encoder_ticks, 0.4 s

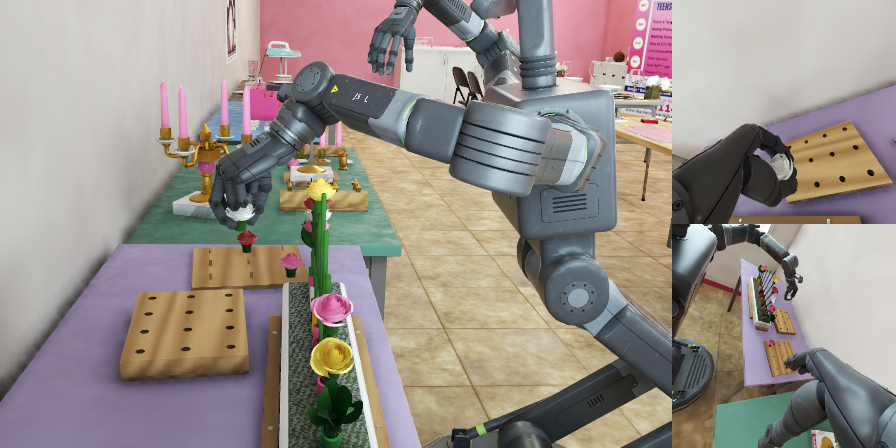R joints 38 110 14 110 145 -89 -27, 291 -329 396, 0 0 -100, 50 86 0, 96, tips 15 -12 123, 21 106 124, 4 106 125, -13 107 122, -28 104 102. L joints 120 62 -99 111 65 -78 79, 553 298 213, 10 -10 -99, -90 -42 -5, 16, tips 15 -28 124, 24 -60 126, 6 -59 126, -10 -43 58, -22 -41 52. Torso joints 180. Base. Camera 385 1259 501, 2 -96 -29, -100 -3 3
2475,3302,2212,3294,3701,1036,1740,96,15,-12,123,21,106,124,4,106,125,-13,107,122,-28,104,102,3409,2750,927,3312,2789,1160,2947,16,15,-28,124,24,-60,126,6,-59,126,-10,-43,58,-22,-41,52,180,0,0,2048

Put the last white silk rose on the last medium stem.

2474,3301,2210,3296,3699,1038,1740,96,15,-12,123,21,106,124,4,106,125,-13,107,122,-28,104,102,3425,2959,981,3276,2959,1283,2536,1,16,-35,123,23,-56,124,6,-56,124,-11,-43,57,-21,-41,52,182,0,0,2048
